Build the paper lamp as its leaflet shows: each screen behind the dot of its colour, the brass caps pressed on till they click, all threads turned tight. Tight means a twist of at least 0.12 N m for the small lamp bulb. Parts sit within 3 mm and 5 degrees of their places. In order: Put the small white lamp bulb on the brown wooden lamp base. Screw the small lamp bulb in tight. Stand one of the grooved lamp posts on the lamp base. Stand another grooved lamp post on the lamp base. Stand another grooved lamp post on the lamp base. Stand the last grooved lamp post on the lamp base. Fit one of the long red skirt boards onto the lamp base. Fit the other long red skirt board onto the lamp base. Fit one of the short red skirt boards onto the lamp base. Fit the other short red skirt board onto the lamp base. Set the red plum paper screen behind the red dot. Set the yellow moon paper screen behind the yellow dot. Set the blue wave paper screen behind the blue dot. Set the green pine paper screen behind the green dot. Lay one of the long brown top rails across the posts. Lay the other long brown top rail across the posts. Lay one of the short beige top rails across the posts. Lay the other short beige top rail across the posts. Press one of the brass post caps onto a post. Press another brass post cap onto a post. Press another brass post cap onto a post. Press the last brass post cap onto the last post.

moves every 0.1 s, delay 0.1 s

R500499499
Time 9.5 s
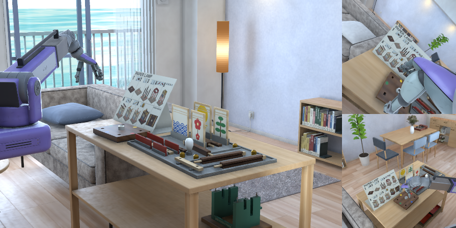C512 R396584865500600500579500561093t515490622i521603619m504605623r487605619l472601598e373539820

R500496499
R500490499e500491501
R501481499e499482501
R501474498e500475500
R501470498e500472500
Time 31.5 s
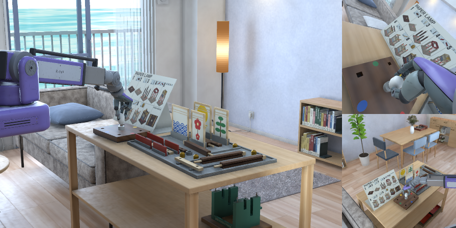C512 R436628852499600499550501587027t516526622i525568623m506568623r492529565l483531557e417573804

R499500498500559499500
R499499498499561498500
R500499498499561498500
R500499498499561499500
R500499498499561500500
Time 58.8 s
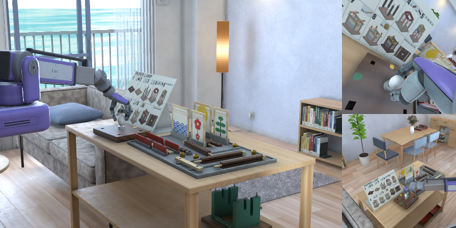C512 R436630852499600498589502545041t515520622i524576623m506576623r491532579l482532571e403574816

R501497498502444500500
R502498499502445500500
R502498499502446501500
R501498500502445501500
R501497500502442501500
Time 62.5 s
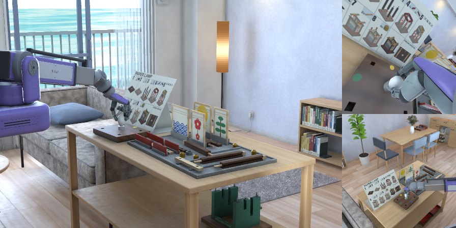C512 R436630852500600500593500537027t516525622i525567624m506567623r492528564l483531556e403575815

R499499498500512500500t501528489i497480495m500487495l501500501
R499499498500516500500t501529488m500486494
R499499498499516500500
R500499498499516500500t503529488i495480495
R500499497500516500500
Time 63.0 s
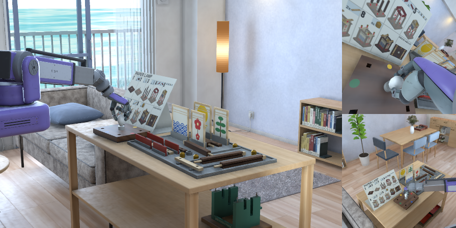C512 R436630852500600500598500519026t514526622i526567623m507568623r492528564l483531556e401575819

R499499497500516500500
R499499497499516500500
R499499497499516500500
R499499497499516501500
R499499497500517501500
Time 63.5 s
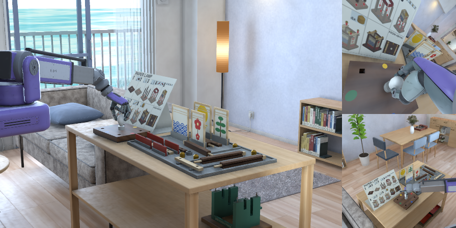C512 R436630852500600500600500492027t514525622i525566623m507567623r492528564l483531556e400575826

R499499497499517500500
R498499497499517500500t506530488
R498499497499516500500
R498499496500516501500
R498499497500516501500
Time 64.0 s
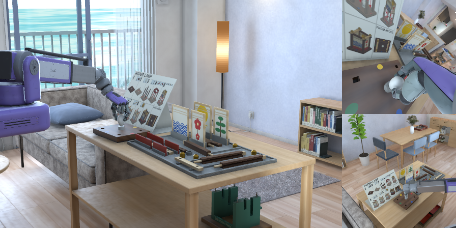C512 R436630852500600500594500465026t513525622i525565623m507568623r492528564l483531556e401575834

R498499497499513501500
R498499497499509500500t508531488
R498499497499507500500
R498499497500506501500
R498499497500506501500
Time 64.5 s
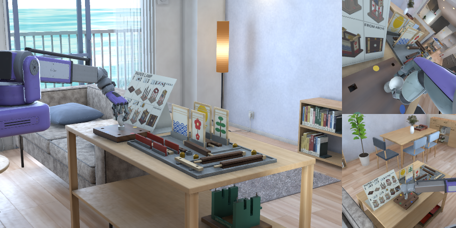C512 R436630852501600500586500448026t512525622i525565623m507568623r492528564l483531556e403575839

R500499498500498500500t510531487m498485494
hold
R499498498t512531487
hold
hold
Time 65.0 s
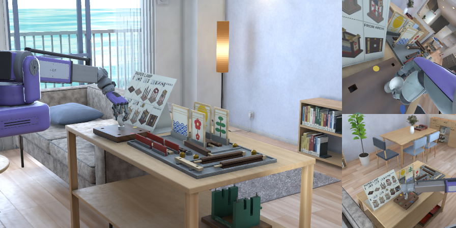C512 R436630852501600501586500449026t512525622i525565623m506567623r492528564l483531556e403575839

R500499499500500500500
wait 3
Rt508520494i498489497m500492497
Rt501503500i500498500m500499500r500500499
Rt500499500i500501500m500501500r500500499l499500500
Rr499500500l499500500
Rt501500500i499501500m500501500r499500500l501500500
Rt501500500i499501500m500501500r500500501l501500500
Rt501497500i500505500m500504500r501500500
Rt502494499i499509499m500508500r500501504l500499505
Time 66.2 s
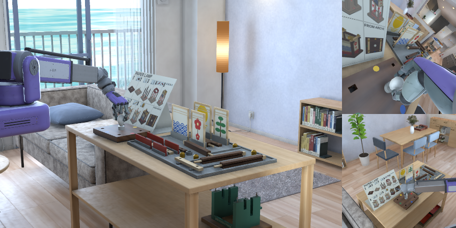C512 R436630852501600501586500449031t511522622i524567623m506569623r492528565l483531556e403575839

Rt503494500i499511499m500508500r500501506l500499507
Rt502498500i499506499m501504500l500500507
Rt502501500m501500500r499502508l500501505
Rt501502500i500499499l500502508
Rr499501505
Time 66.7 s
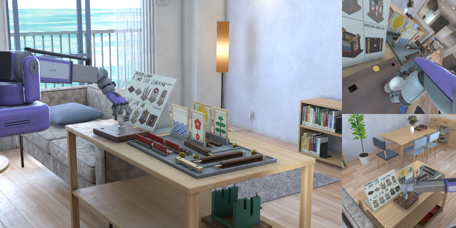C512 R436630852501600501586500449045t514517622i523577623m506577623r492530572l482530563e403575839

Rr500501503l500501502
Rl500501502
Rl500501502
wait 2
R501486498
R504472498500498500500t500501500i500499500m500498500
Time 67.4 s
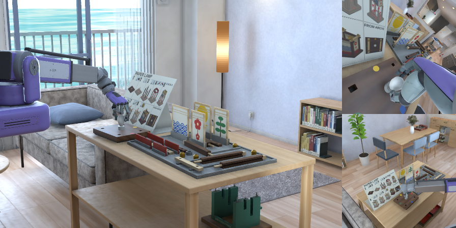C512 R436630852501600501586500449043t515518622i523576623m507576623r491532578l482532570e403575839

R510464497500495500500t500505500i500496500m500495500
R517465497500492500500m500495500
R526468497500488500500t500504500i500495500m500496500
R532472497500485500500i500499500m500499500
R537476496500483500500t501510497i500495499m500494498r500499497l500500499
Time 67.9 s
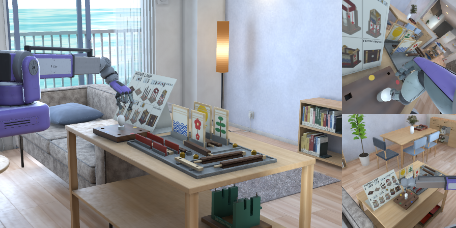C512 R443615852500600500591500458034t515523622i523572623m506571623r491532579l482532570e408563836

R539478496500481499500t500502500i500499500m500499500r500500499l500500501
R541479496501481499500t500504499i500498500m500497499l500500501
R541480496501481499500t501509498i500495500m500495499r500499496l501499498
R539481496501481500500t500498501i500502501m500502501r500499500l500500501
R536482496500482500500i500502500r500500501
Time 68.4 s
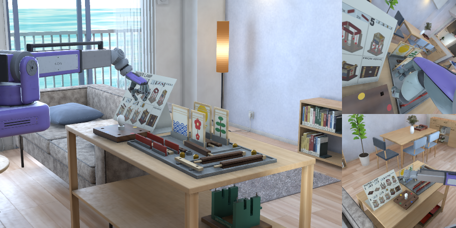C512 R462605851500600500599500487023t516530620i523568623m506567622r491531577l482532569e423554827

R534483496500484500500t499493502
R530485496501486499500
R518490497501491499500
R507495498
hold
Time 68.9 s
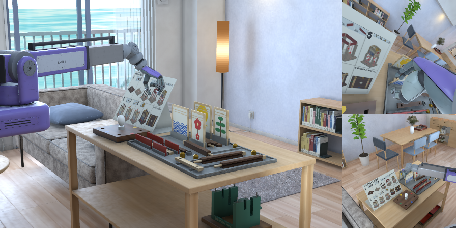C512 R477598850500600500599500513029t515525622i523570623m507570623r491532579l482532570e437548821

hold
hold
B503497498
B511488493
B521476486
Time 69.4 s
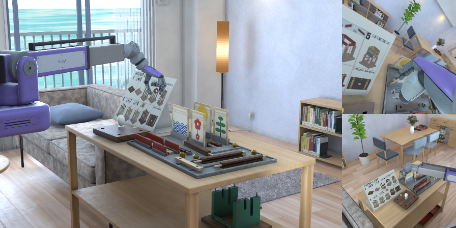C512 R479597849501600500599499513030t515525622i523570623m507570623r491532579l482532570e438548820

B529466480
B531464479
B529467481
B522475485
B511487492
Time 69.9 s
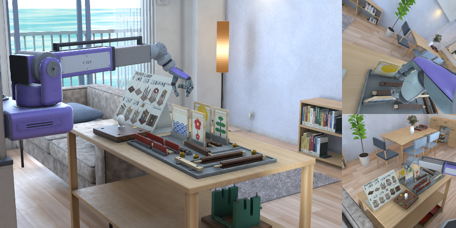C512 R513598835500600500600500506030t515525622i523570623m507570623r491532579l482532570e467548809

hold
hold
hold
hold
hold
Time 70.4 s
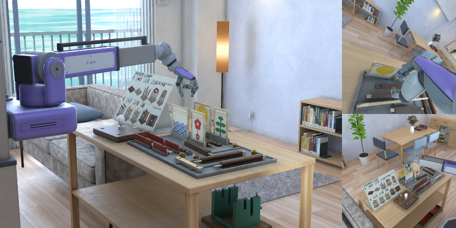C512 R516598833501600500600499505030t515525622i523570623m507570623r491532579l482532571e473548807

hold
R501499489500494500500
R503499479500489500500
R504499471500484500500
R504498469500482500500
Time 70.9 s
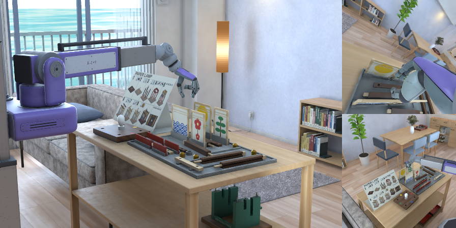C512 R516598828500600500599500515030t515525622i523570623m507570623r491532579l482532571e474548802

R505499467501481500500
R505499465501480500500
R505499465500480500500
R505499465500480500500
R505499465500480500500
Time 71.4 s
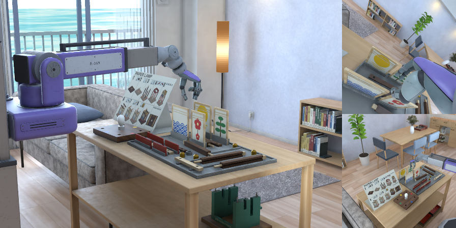C512 R519598813500600500589500546030t515525622i523570623m507570623r491532579l482532571e477548781

R505500464500480500500
R505500464500480500500
R506500464500480500500
R506499465500479500500
R505500465500479500500
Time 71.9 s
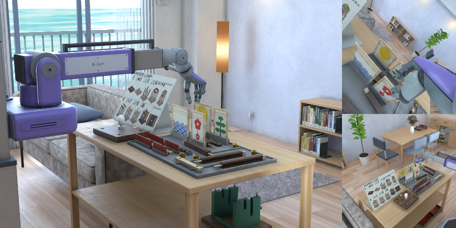C512 R522598796501600500568499573030t515525622i523570623m506570623r491532579l482532571e484548760

R505501465500480500500
R505502465500480501500
R505504465500480501500
R505507465500479500500
R505512465500479500500
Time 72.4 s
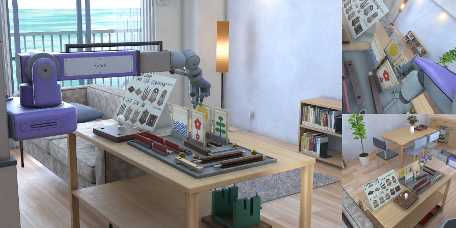C512 R524600779500600501539499592030t515525622i523570623m506570623r491532579l482532571e493549742

R505517465500480500500
R505521465499480500500
R505524465499480500500
R506526466500480501500
R506528465500480501500
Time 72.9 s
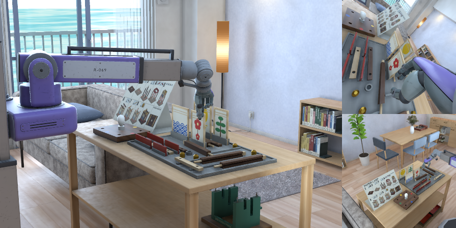C512 R527609762501600501506499600030t515525622i523570623m506570623r491532579l482532571e504556728

R505528465499479500500
R505527465499479500500
R505526467500480500500
R505527467500481500500
R504527470499482500500
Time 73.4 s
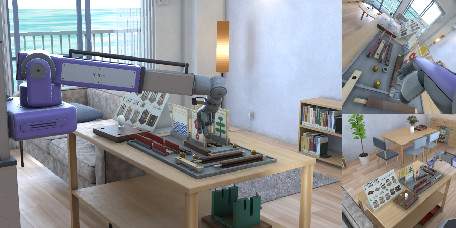C512 R530623746500600501471499596030t515525622i523570623m506570623r491532579l482532571e516568716

R504527473499484500500
R503527480499488500500
R502524486499492500500
R500515493
hold
